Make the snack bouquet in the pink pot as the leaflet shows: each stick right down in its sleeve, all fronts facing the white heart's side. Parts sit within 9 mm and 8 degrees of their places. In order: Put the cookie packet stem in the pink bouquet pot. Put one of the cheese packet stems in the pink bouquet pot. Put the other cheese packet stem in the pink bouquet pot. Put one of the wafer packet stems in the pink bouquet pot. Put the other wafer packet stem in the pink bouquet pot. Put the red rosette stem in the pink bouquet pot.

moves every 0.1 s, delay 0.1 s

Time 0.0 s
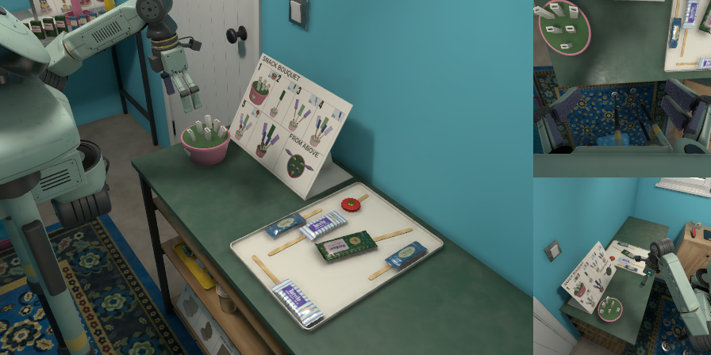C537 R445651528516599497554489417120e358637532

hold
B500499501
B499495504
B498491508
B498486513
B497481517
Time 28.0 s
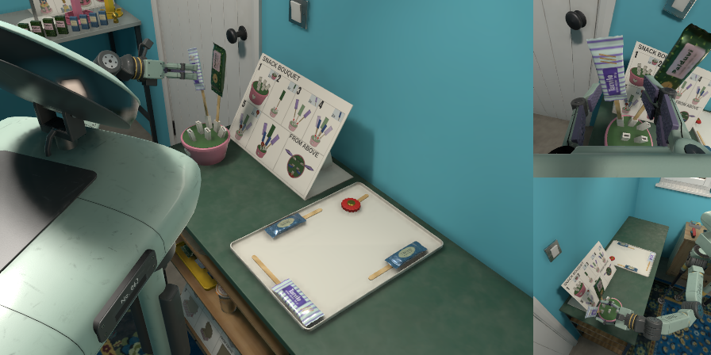C537 R439664592578535552561472426066e377685482

R523507446506506521500
R528509444507507522500
R530510445506508522500
R532511445505509523500
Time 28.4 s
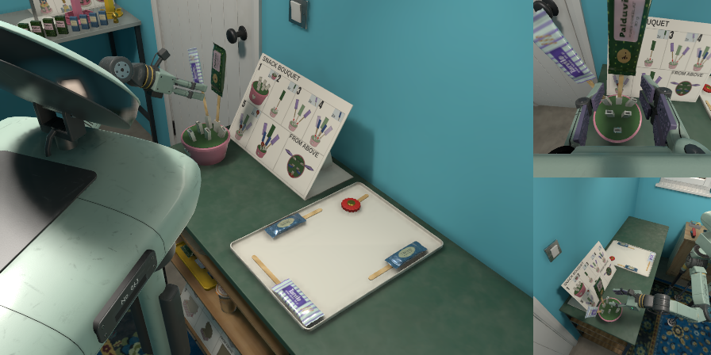C537 R449667569569552550559499420058e367684473

R532511445505510523500
R531511445504511522500
R532511445503511522500
R532511446503512521500
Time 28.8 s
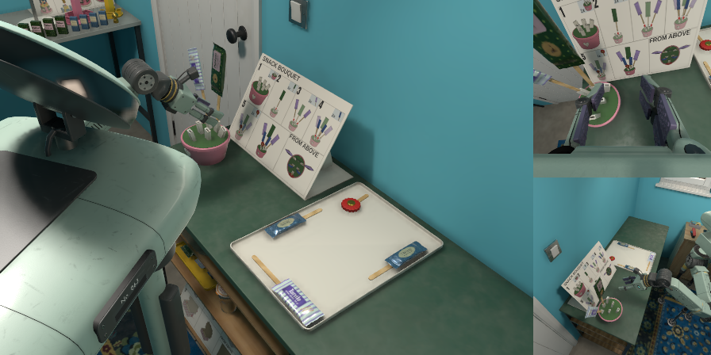C537 R462672545556569546544523413058e364674471

R533511445502513521500
R532511445502513520500
R531511446501513520500
R531512446500514519500
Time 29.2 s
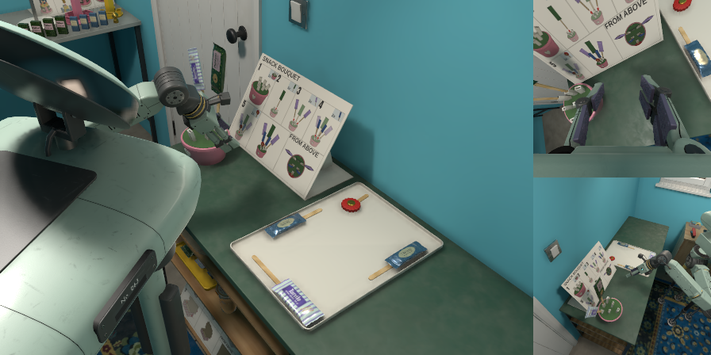C537 R475677522541582541519536409058e369660475

R532512443500515519500
R530512445500515518500
R530513444499515517500
R529513446498515516500
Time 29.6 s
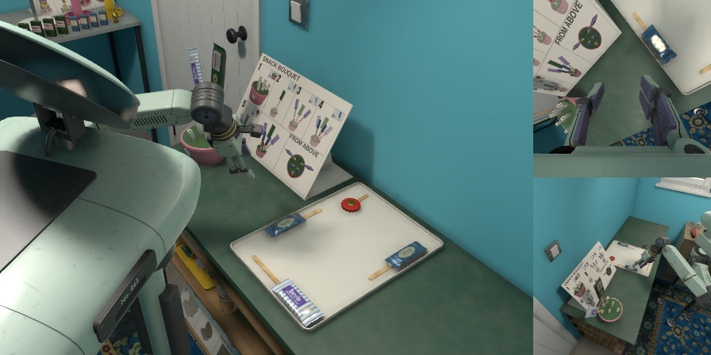C537 R488682498525590534489538408058e384644484

R529513444498516516500
R528513445498516515500e562481522
R528514444497516515500e570496526
R527514445496516514500e573497519
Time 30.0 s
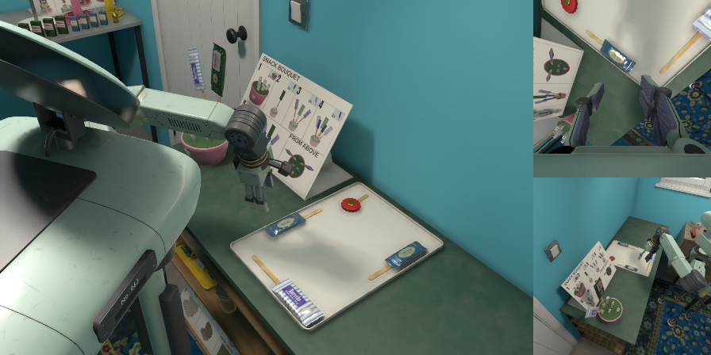C537 R500688473511595528459530414058e411636493

R526515445496516513500e572491508
R525515444497516512500e573489501
R525515444496516512500e579507501
R524517444496516512500e579516498
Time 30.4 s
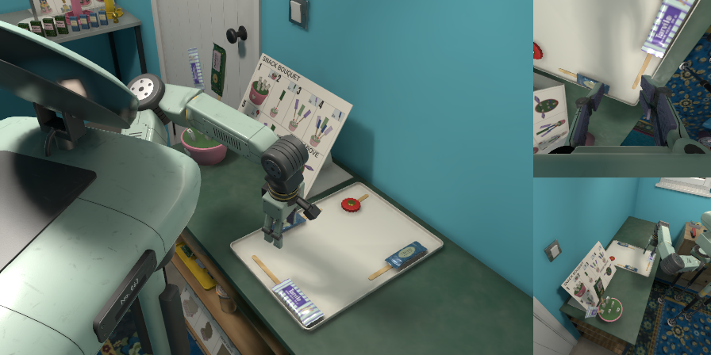C537 R510694450498597523436516425058e443634495

R524519444495516511500e575514489
R521519450496514509500e563508484
R515519462496511507500e547510486
R508516478497507504500
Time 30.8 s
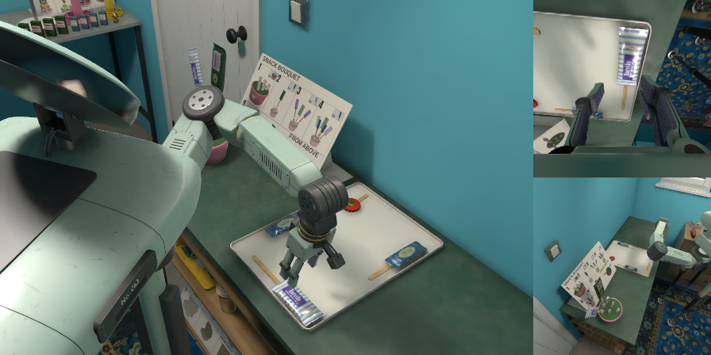C537 R518703429488597519420502439058e470638489

R504512490
R501508497499501500500
R500505500
R499503501
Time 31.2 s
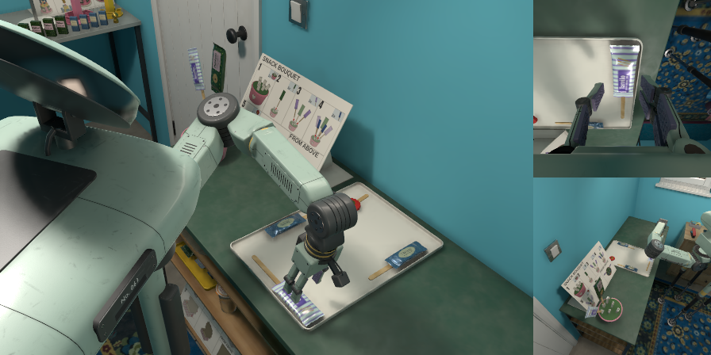C537 R519706426487597518419500442058e474641488

hold
hold
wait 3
R500502501
R499506502
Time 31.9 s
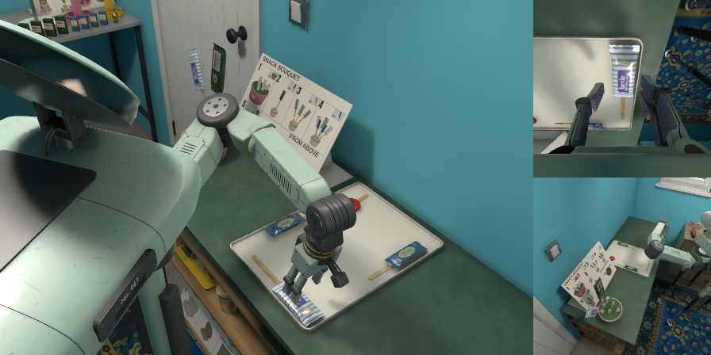C537 R519707426487597518419500442058e473641488

R496513504
R494518505500501500500
R495518505
R496515504
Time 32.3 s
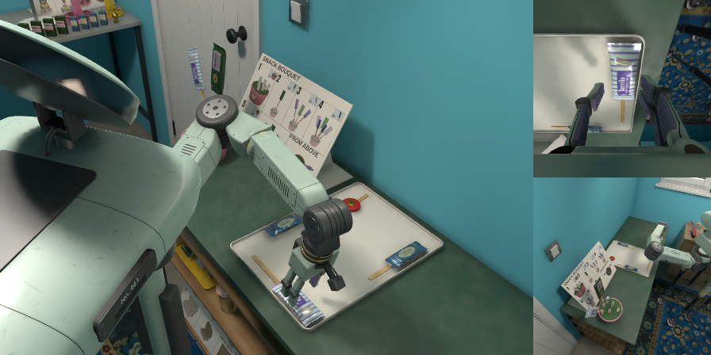C537 R517713428487597518418500442058e472644490

R499512502
R500510500
R500507500
R500503500
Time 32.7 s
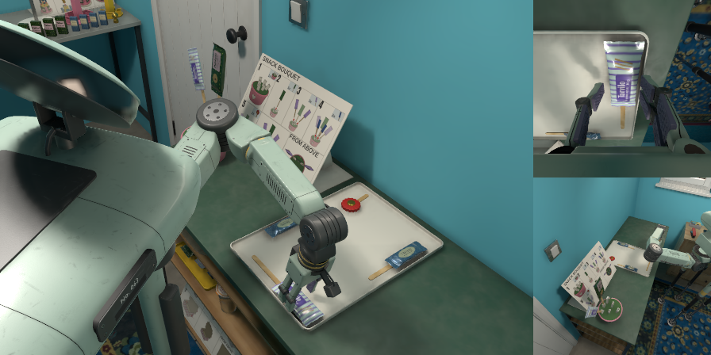C537 R517718429487597518418500443058e472646491

R502501502
R504500503
R505500504
R505500504
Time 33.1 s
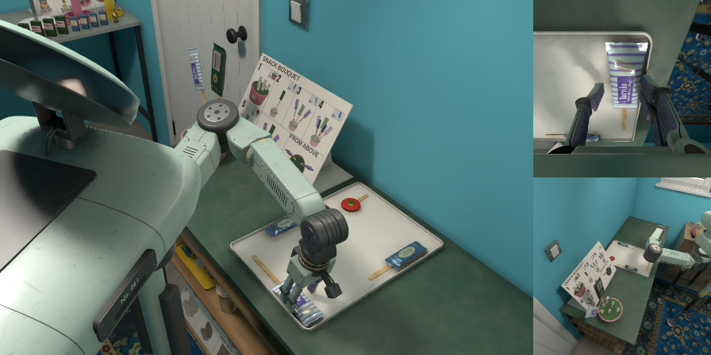C537 R518718430487597518418500443058e472646491

R504500502
R502501501
R500504500
R500507500
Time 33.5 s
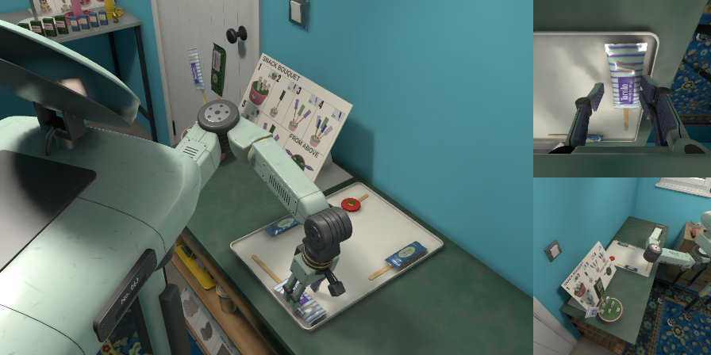C537 R519719431487597518418500442058e472647491

R500506500
R500503500
hold
R500501500
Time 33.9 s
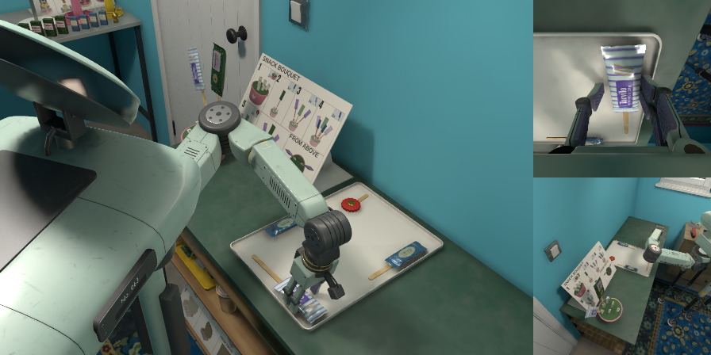C537 R519721431487597518418500443058e473647491

R500501500500500500460
R500500500500500500460
R500500500500500500460
R500500500500500500460
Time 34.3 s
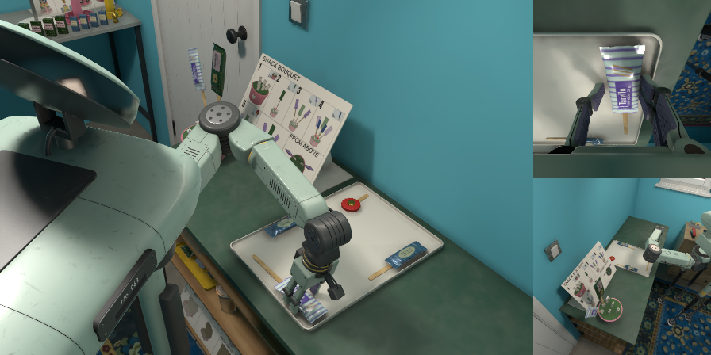C537 R519721431487597518418500443051e473648491

R500500500500500500490
R500500500500500500490
R500500500500500500490
hold
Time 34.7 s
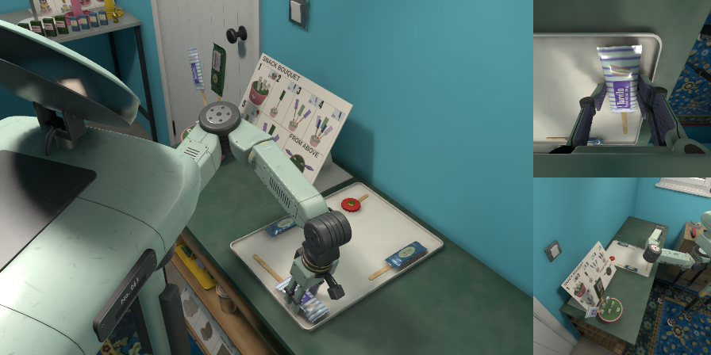C537 R519721431487597518418500443050e473648491

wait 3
R500495500
R500489501
R499479506501499499500
R497470512502497497500
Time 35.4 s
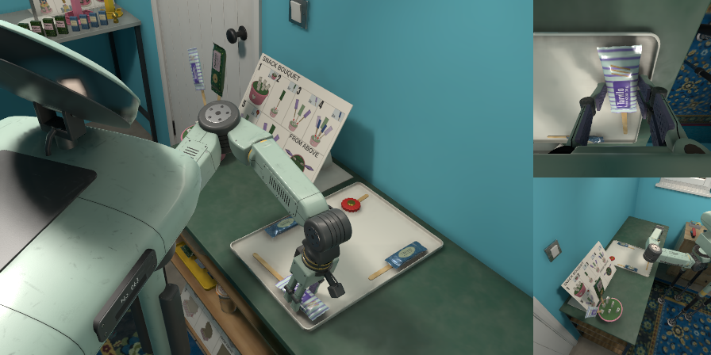C537 R519718431487597518418500442050e471645491

R493466525504493494500
R490465540507490491500
R487467550508488489500e443484510
R486470553508487487500e439491508
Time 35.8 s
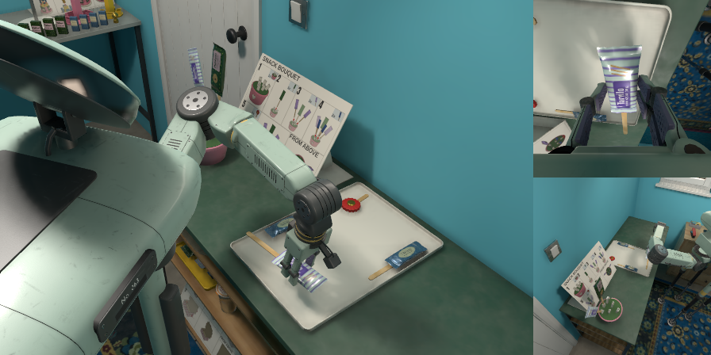C537 R516703444496597524426513434050e452637495

R485472555508487486500
R484473556508487486500
R484473556507487484500
R484474555507487483500
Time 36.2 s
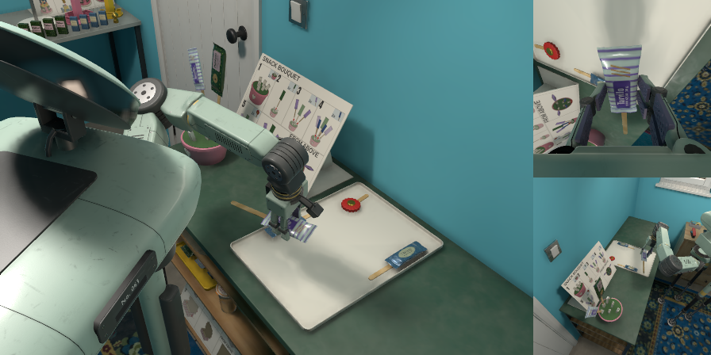C537 R510691468510593534445534424050e424636496

R483474557507487482500
R482475555506488482500
R482476555506489481500
R481476555506489480500e450532488
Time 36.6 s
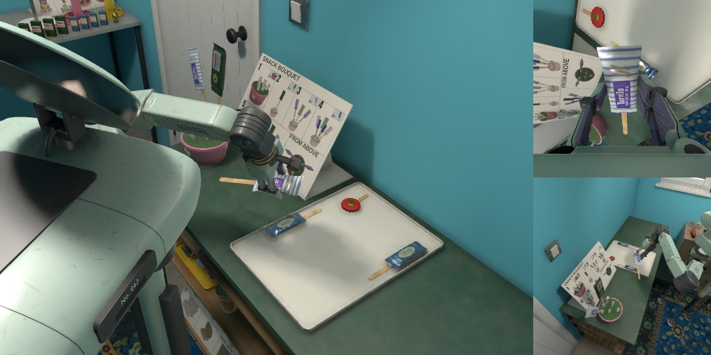C537 R503680492527585545471552420050e398644492

R480475556505489478500
R479476555504490478500
R478476555504491477500
R479477554503492476500
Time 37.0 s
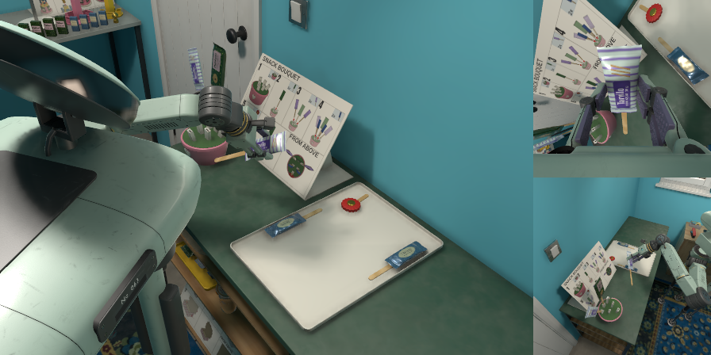C537 R494669516544571555502561421050e381660486

R478477556502493475500
R478477555502494476500
R477478554501495475500
R478479553501496475500
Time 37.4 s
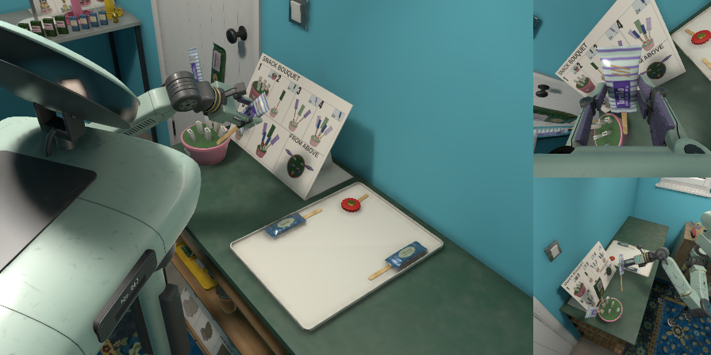C537 R485659540560550562531556423050e374679481

R480484547501497478500
R484490537500498483500
R490497522500499490500
R496502509
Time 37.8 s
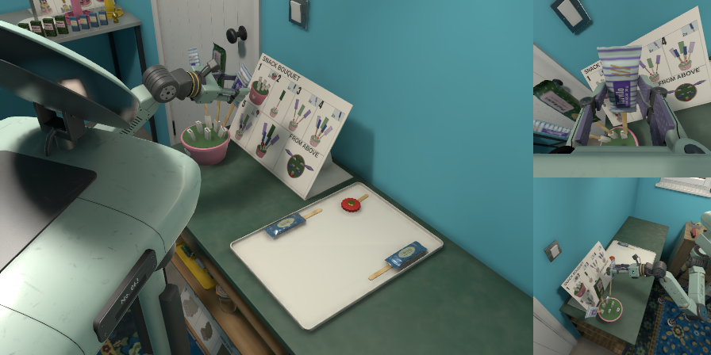C537 R477653558570532564549544425050e375690479

R500503502500500499500
R501502500
hold
R500500500500500500500
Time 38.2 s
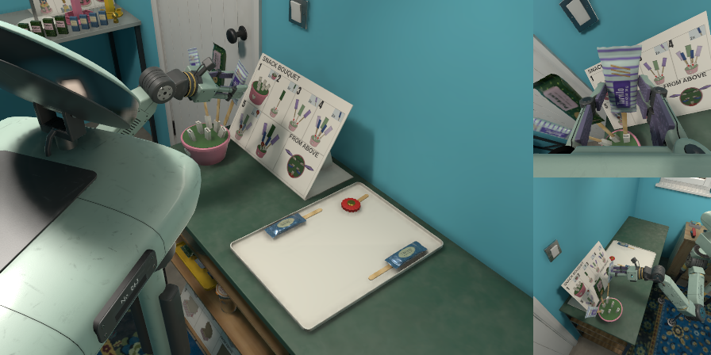C537 R476654560571530564550543425050e375692479

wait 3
R501502500
R501503500
R500504501
R499504501
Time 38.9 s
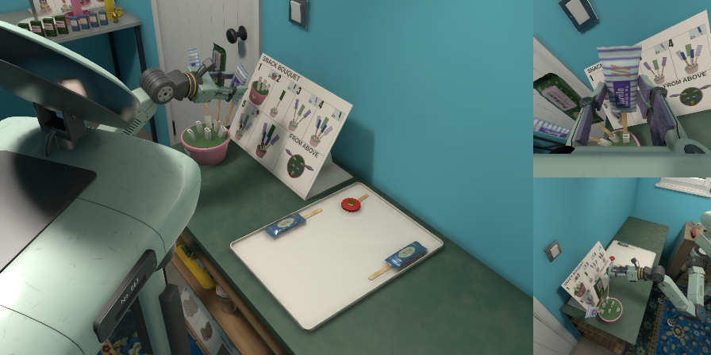C537 R477655560571530564550543425050e375692479

R498506502
R498508502
R496511503
R495514504
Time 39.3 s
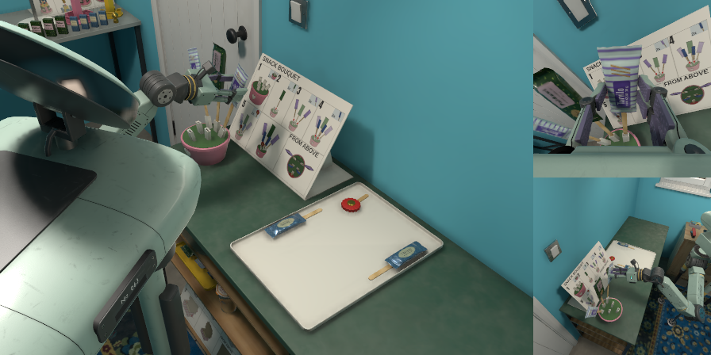C537 R476658560571530564550543425050e375695478

R495515504
R495514504
R497510502
R498506502
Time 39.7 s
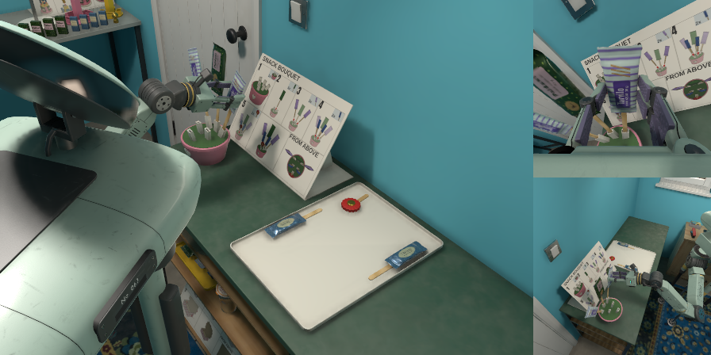C537 R474664562571530564550543425050e374699475

hold
hold
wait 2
R500500500500500500516
hold
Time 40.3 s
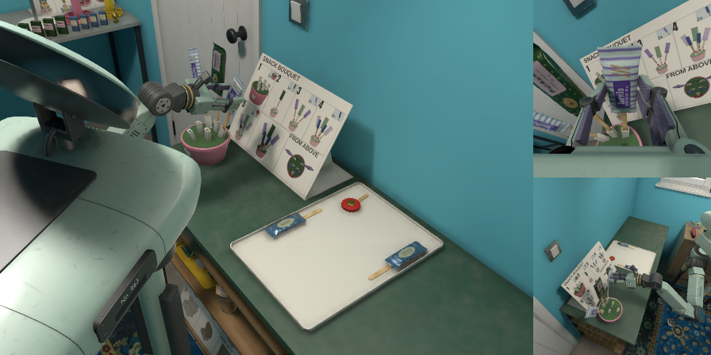C537 R474665562571530564550543425050e374700475

hold
R500500500
hold
hold
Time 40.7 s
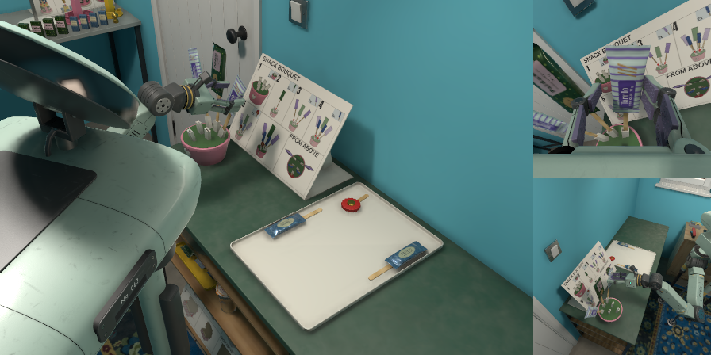C537 R473665562571530564550543425066e374700475

R500500499
R497499496
R493497492
R490495485498499501500
R492496476496499502500
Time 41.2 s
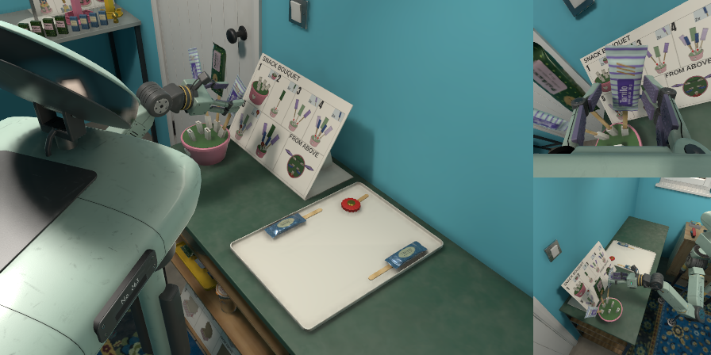C537 R471664560571530564550543425066e372699473

R504500465493499504500
R518507457489498507479
R533512453486497509500
R542515452484496511500
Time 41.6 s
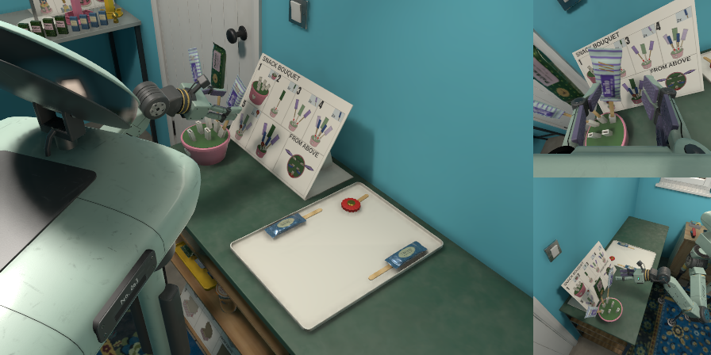C537 R475665544566543562549537421062e370691475

R546516456484496511500
R548517458484497511500
R550518460484497511500
R551517462485497511500
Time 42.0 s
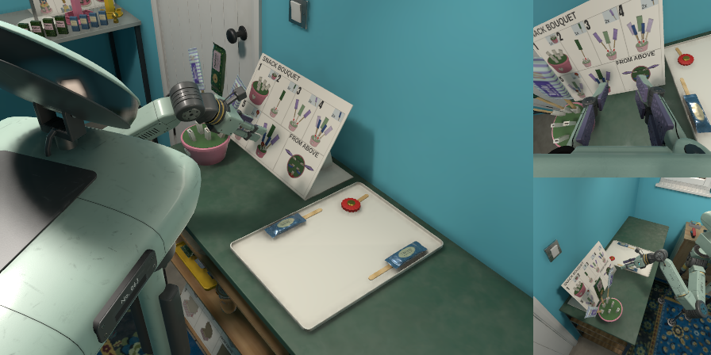C537 R494672525554566552549526417045e385672489

R552516464486497511500
R552516465486497510500e567473526
R554517465486497511500e573477521
R555517466487497511500e576482515
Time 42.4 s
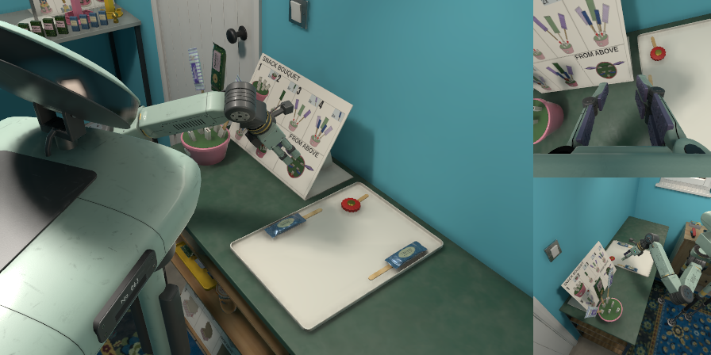C537 R517680509539584539550516415045e414659500

R553516468488497511500
R553516468487497511500
R554516469487497511500
R556516469488497511500
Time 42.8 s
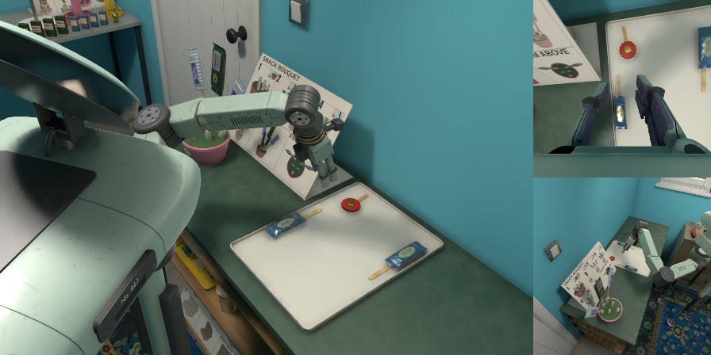C537 R539687495521595523552509415045e446654501

R556517469488497511500e572488480
R554516470488497511500
R554515471489497510500
R552517473490497510500
